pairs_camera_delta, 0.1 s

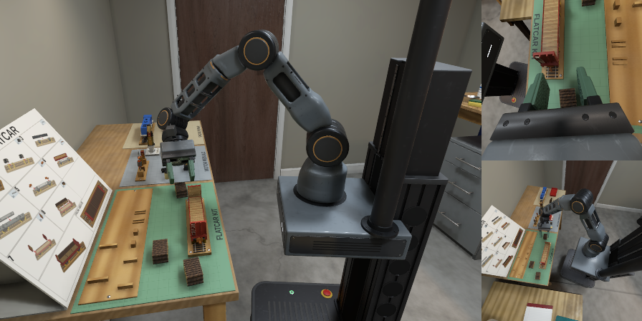R -166 46 861, 23 88 -40, -95 12 -29, 46. Base. Camera 477, 1 -91 -42

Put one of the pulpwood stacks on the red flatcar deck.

position x=-6 y=+9 z=+15 rotation rx=-1.0 ry=+1.6 rz=+0.0
